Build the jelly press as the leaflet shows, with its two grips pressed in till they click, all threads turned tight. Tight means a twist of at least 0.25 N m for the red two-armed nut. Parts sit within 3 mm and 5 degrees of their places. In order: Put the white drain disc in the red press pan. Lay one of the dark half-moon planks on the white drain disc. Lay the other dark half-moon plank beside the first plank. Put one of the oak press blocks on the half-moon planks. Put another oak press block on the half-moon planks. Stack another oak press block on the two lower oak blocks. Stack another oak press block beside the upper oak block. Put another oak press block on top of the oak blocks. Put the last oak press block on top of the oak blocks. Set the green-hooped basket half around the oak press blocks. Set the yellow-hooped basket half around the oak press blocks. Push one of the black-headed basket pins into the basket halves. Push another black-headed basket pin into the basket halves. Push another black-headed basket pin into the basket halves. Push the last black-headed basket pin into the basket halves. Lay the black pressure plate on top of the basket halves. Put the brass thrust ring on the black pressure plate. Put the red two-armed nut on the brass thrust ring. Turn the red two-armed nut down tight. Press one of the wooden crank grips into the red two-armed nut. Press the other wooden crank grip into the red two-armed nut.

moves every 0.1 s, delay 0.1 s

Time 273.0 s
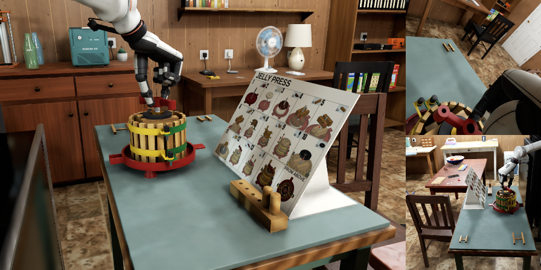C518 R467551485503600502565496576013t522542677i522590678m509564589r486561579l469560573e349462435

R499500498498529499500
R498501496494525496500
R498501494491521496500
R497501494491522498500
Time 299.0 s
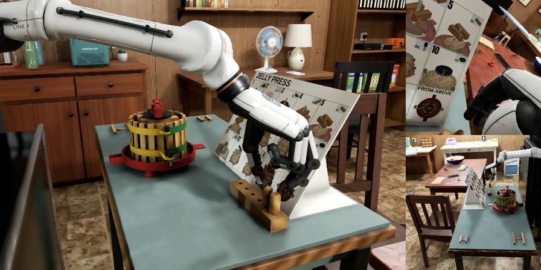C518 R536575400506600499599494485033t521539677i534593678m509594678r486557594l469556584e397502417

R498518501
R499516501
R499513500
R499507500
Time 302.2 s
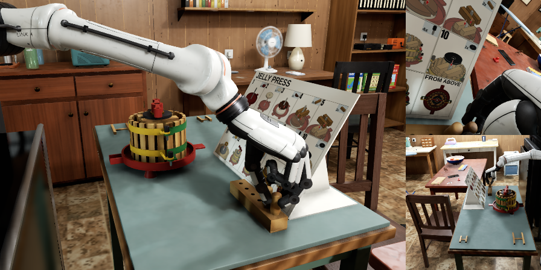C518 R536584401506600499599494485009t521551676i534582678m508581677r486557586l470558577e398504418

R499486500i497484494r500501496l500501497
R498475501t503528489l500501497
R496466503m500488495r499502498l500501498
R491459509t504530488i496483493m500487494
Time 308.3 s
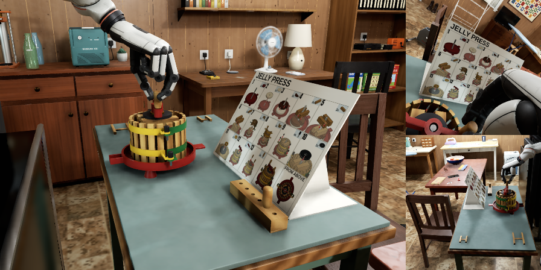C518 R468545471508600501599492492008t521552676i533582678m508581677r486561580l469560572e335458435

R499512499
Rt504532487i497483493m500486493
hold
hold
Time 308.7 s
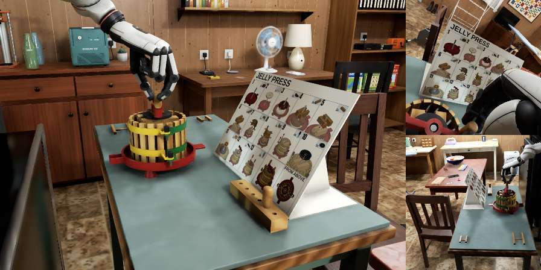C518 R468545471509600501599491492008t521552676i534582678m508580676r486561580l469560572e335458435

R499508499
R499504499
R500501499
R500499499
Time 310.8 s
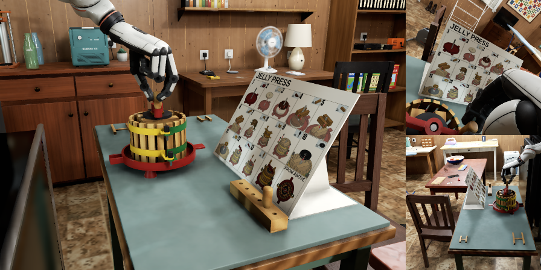C518 R468545471509600501599491491008t521552676i534582677m508580676r486561580l469560572e335458435

R500500499500500501500
R500498499
R499497499
R500496499
hold
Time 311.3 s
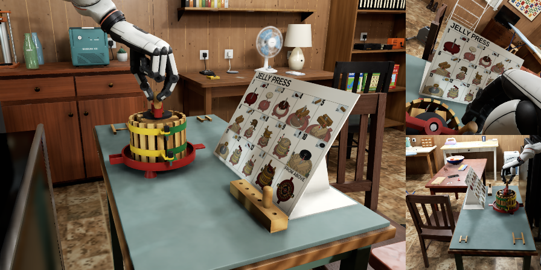C518 R468545471508600501599492491008t521552676i534582678m508580677r486561580l469560572e335458435

hold
Rt503525491i497487496m500490495
R499495499t501508498i499496499m500496499
Rt500499500i500501500m500501500
R500495499t500499500
R499495500t500499499i500501499m500502499
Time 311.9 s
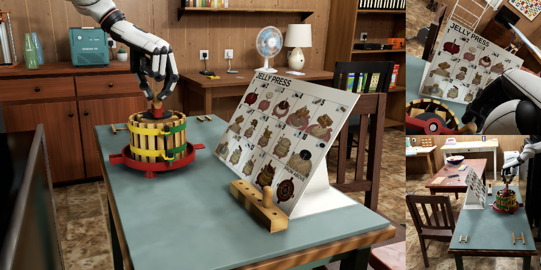C518 R468544471508600501599492491012t521549676i534584678m508582677r486561580l469560572e334458435

R499496500t500499499i500502499m500502499
R499491500t500495500i500506500m500506500r500499502l500499502
R500485498t500490500i499510500m500512501r500500505l500500504
R507485491t500491501i499508501m501509502r500498505l500498505
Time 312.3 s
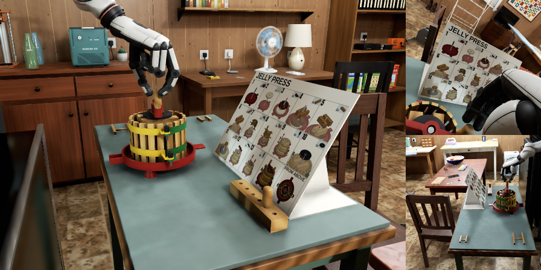C518 R468541471508600501599492491020t521546676i534588678m508586676r486560581l469559573e334458435

R515491483t500495500m501505501r500497509l501497508
R526500474500501501500
R534507466r500499507l501500504
R537512463500501500500r500500503l501500502
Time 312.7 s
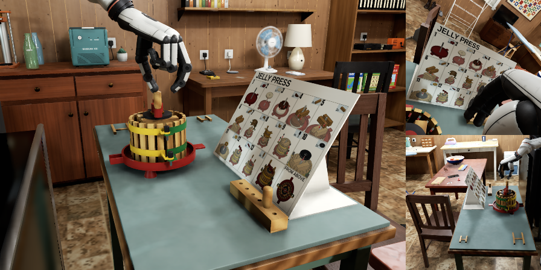C518 R477539463507600500599493491033t521539676i533594678m509593678r486557590l469556582e338459435

R537512462t500500501r500500503l501500502
R538514462499501499500
R538516462499502499500l500499502
R536518464
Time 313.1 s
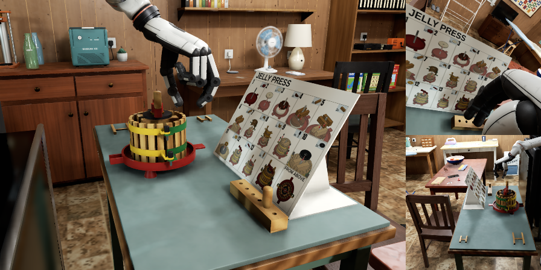C518 R493545447506600500599494490033t521539677i533594678m509593678r486557594l470556584e353463434

R536520464
R535522464500502499500
R534524465
R534526465l501500500
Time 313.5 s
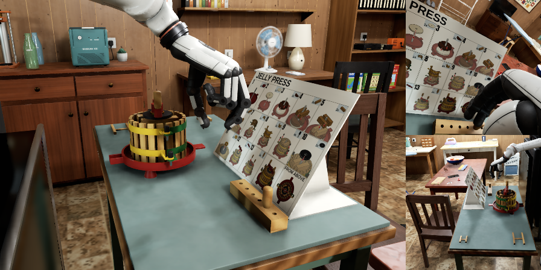C518 R509554431505600500599495487033t521539677i533594678m509593678r486557594l469555585e368471430

R533527467499501499500
R532527468
R531526470499501498500
R526522474499502498500
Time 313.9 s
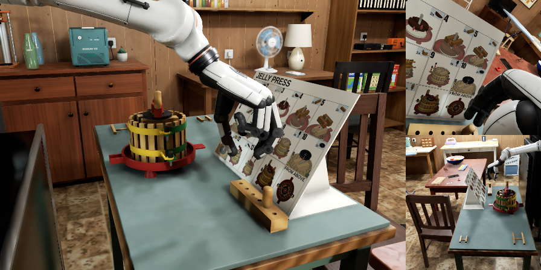C518 R524566416504600499599496487033t521539677i533594678m509593678r486557594l470555585e384484425

R520517480
R514511485
R509507491
R504503497
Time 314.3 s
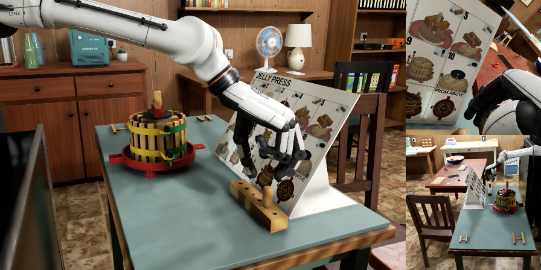C518 R532573408505600499599495485033t521539677i533594678m509593678r486557594l470555585e393495421

hold
hold
hold
hold
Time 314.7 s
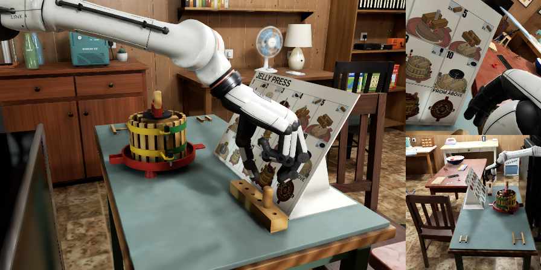C518 R533574408506600498599494485033t521539677i533594678m509593678r486557594l470555585e394497421

hold
R499498501
hold
R499498501
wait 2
R498505500
R498512500
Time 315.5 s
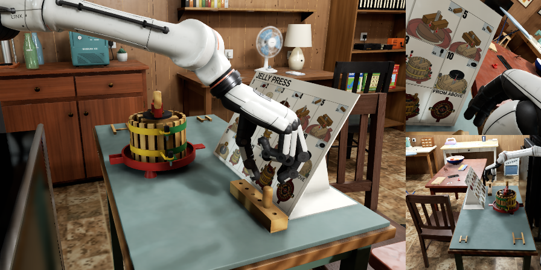C518 R533574408506600498599494485033t521539677i533594678m509593678r486557594l470555585e394497421

R498518501
R498518501501500500500
R498514501
R499510499
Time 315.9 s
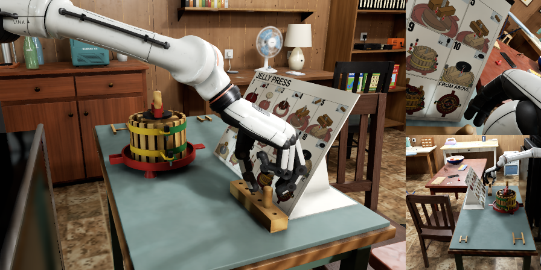C518 R533582408506600499599494485033t521539677i533594678m509593678r486557594l470555585e395498421

R499504500
hold
hold
hold
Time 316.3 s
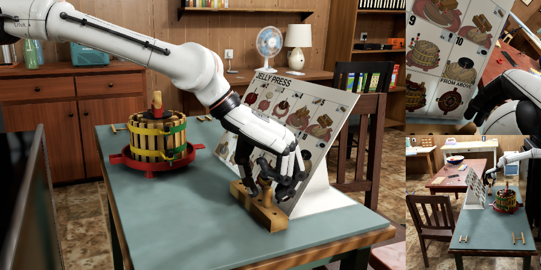C518 R533584408506600499599494485033t521539677i533594678m509593678r486557594l470555585e395499421

Rt500504500i500496500m500497500
Rt500506500i500494500m500495500
Rt500506500i500494500m500495500
Rt500506500i500494500m500495500
Rt500505500i500494500m500495500
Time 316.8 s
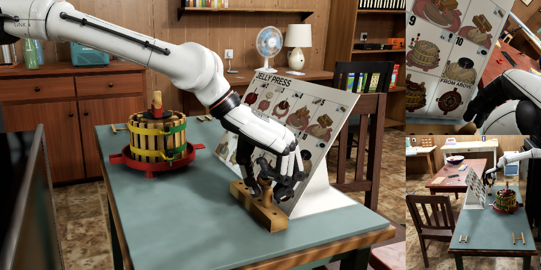C518 R533584408506600499599494485023t521544677i533589678m509589678r486557594l470555585e395499421

Rt500505500i500494500m500495500
Rt500505500i500494500m500495500
Rt500501499i500499499m500495500
Rt501507498i499495498m500497499
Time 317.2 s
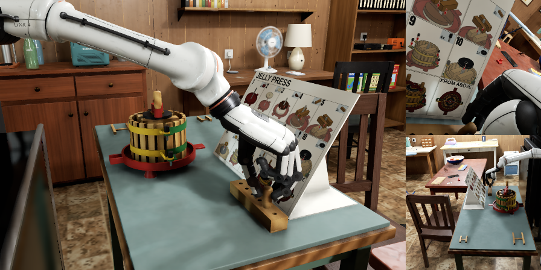C518 R533584408506600499599494485013t521549677i534583679m509584678r486557594l470555585e395499421

Rt502521493i498490496m499493496r500500497l500501497
Rt503528491i498487496m499490495r500500496l501500496
Rt503526491m499490495r500500496l501501496
Ri497486495r500500496l501501496
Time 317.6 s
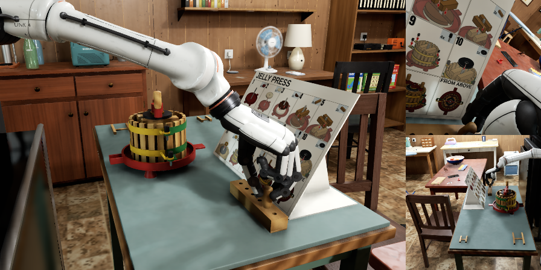C518 R533584408506600499599494485010t521551676i534582678m508582677r486557591l470556582e395499421

Rr500500496l501501496
Rt503523492r500500496
Ri497485495r500501496l500501497
Rr500501496l500501497
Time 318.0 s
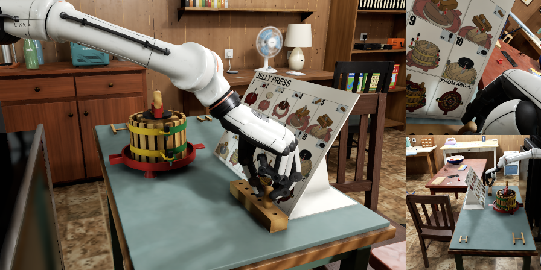C518 R533584408506600499599494485009t521552676i534583678m508581677r486557587l470557578e395499421

hold
R499492500r499501496l500501497
R498484501
R495476506t503525491i496484494m500490495r499502498
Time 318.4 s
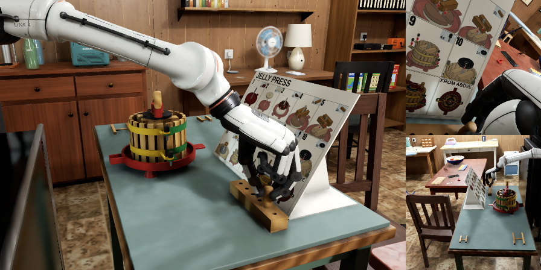C518 R533583408506600499599494485009t521552676i535582679m508581677r486558582l470558574e395498421

R490473512t503523492i496485495m500491496r500502499l500501499
R482472523499499500500r500502499
R475475532t503525491i496484494m500490495r500502499
R472475536
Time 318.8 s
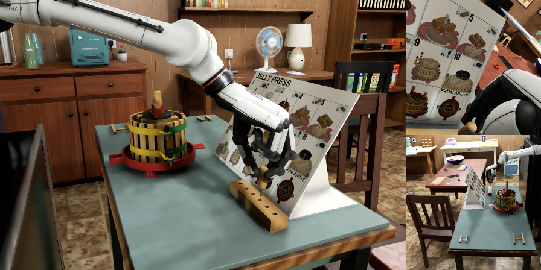C518 R529572413506600499599494486009t521552676i534583679m509581677r486560580l469559573e390491423

R471475537500499501500t504528489i496482493m499489495
R470475538t504531487i496481492m499487494
R471475537t504533486i496480492m499486493
R471475537501499501500
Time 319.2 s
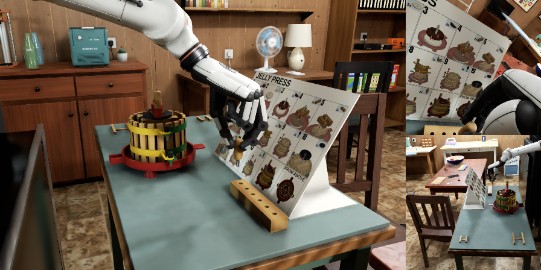C518 R517562429507600499599493487008t521552676i534582679m508581677r486561580l469560572e378478430

R470477538
R470478539
R470479538500499501500
R470480539
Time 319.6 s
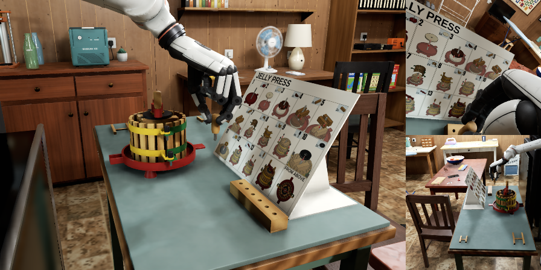C518 R504552445507600499599493487008t521552676i534582679m508581677r486561580l469560572e365469434

R470481539500499502500
R469482540500499502500
R469483540
R469485540501499501500
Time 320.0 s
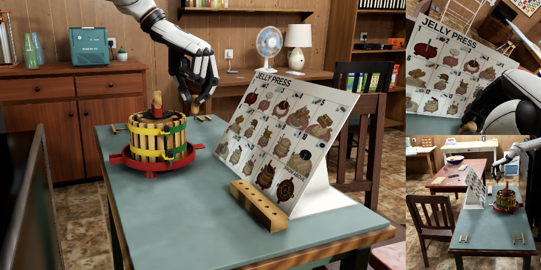C518 R491544462506600499599494489008t521552676i534582679m508581677r486561580l469560572e354464438

R469487540501498501500
R468488540
R468487541500499501500
R469488540
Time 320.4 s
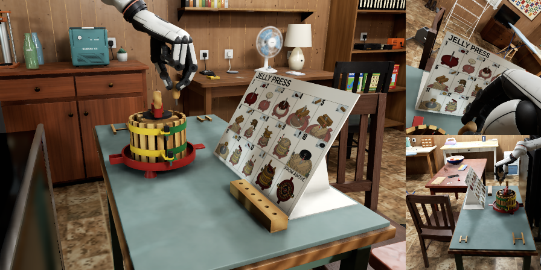C518 R478538480507600499599493490008t521552676i534582679m508581677r486561580l469560572e345461440

R472489537500499501500
R475491532
R479494526501499501500
R487501515
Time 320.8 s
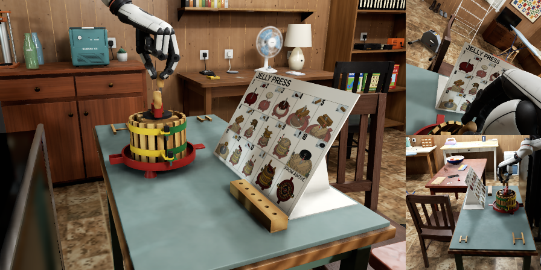C518 R466534496507600499599493491008t521552676i534582679m508581677r486561580l469560572e340460441

R495508506
R499507501t505532487i495479492m500487494
Rt504526490i496482493m500490495r499501499l500500499
R499499499t503522492i497484494m500492496
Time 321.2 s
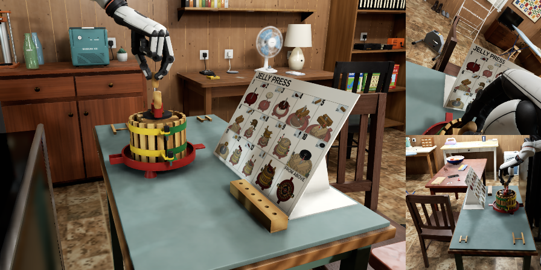C518 R463536500506600500599494492008t521552676i534582679m508581677r486561580l469560572e339460442

hold
Rl501500500
hold
R500499498
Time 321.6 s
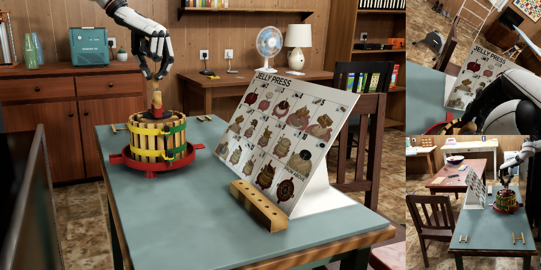C518 R462536500506600500600494492008t521552676i535582679m508581677r485562579l468560572e339460442

R500499497
hold
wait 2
R499500499
R499502499501500499500
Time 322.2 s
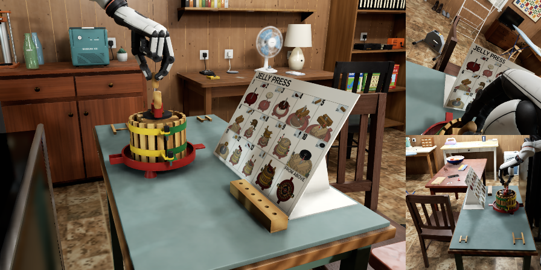C518 R463536500506600500600494492008t521552676i535582679m508581677r485562579l469560572e339460442

R499504499501500498500
R498505498502500498500
R498505499502500498500t504522492i496483493
R499504499501500498500
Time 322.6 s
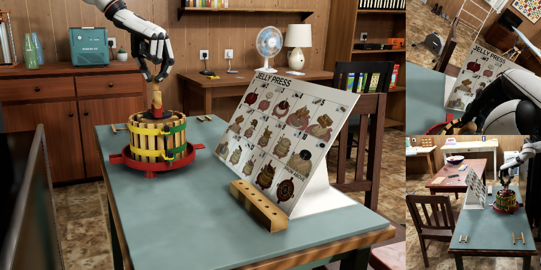C518 R463538500507600501599493492008t521552676i535582679m508581677r485562579l469560572e338460441

R499504499
R499504499
R499505499
R500505499
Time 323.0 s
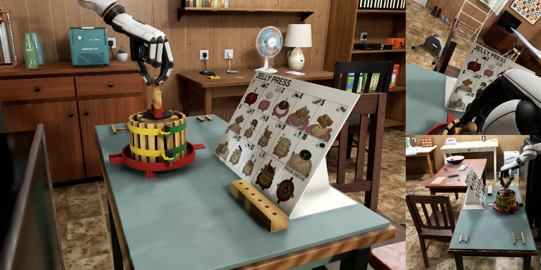C518 R462540500509600502599491492009t521551676i535582678m508581677r485562579l469560572e338459441

R500504499
R499504499
R499504499
R499504499
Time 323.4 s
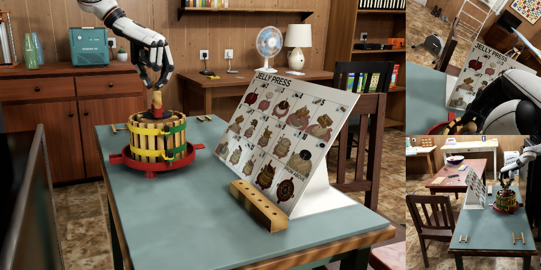C518 R462542500509600502599491492009t521551676i535582678m508581677r485562579l469560572e338460441

R499503499
hold
R500500499
hold
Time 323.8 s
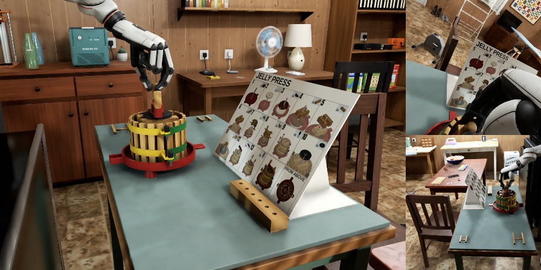C518 R463544500509600502599491492009t521551676i535582678m508581677r485562579l469560572e338460441

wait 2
R499501499
R499503499
R499505499
R499507499t505526490i495481492m500491496
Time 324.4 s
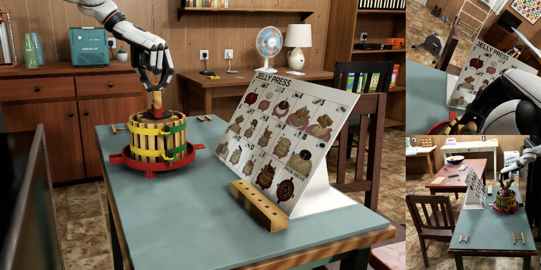C518 R463544500509600502599491492008t521551676i535582678m508581677r485562579l469560572e338460441

R499509499t505530489i495480492m500489496
R499511499t506533487i495478491m500488495
R499512499
Rt504533486i496482493m499486493
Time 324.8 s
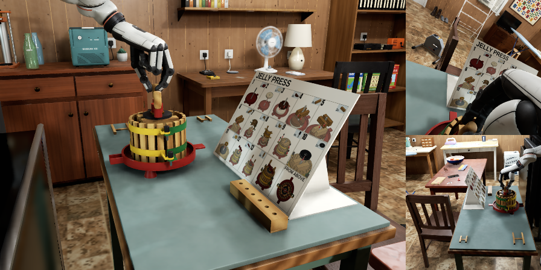C518 R463545500510599503599490492008t521552676i534582678m509581677r485562579l469560572e338460441

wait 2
R500507499
R500503499
R499500499
R499498499
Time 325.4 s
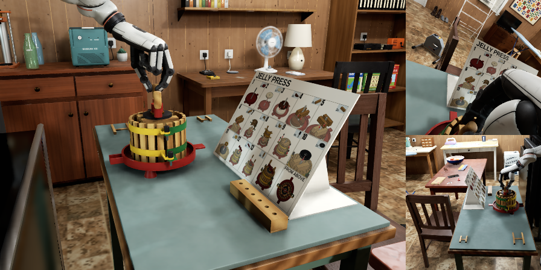C518 R463545500510600503599491492008t520552676i534582678m508581677r485562579l469560572e338460441

R499497499
Rt504530488i497483494m500488494
R499496499t505531488m500487494
Rt505533487i496482493m500486493
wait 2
Rt502517495i498490497m499493497
